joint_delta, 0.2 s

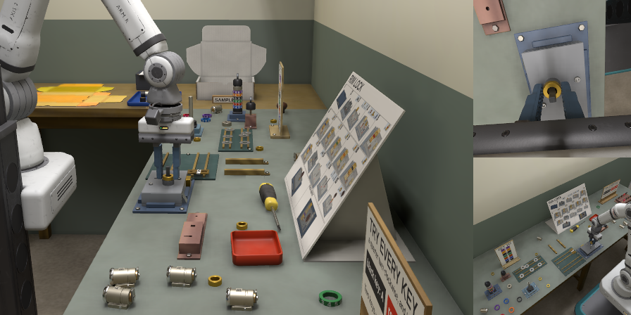R joints 107 19 128 0 33 80, -55 -379 63, 0 0 -100, 11 99 0, 25. Torso joints 439. Base. Camera -1219 -508 452, 96 -2 -29, -2 -100 0

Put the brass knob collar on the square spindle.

R499499502500499500510
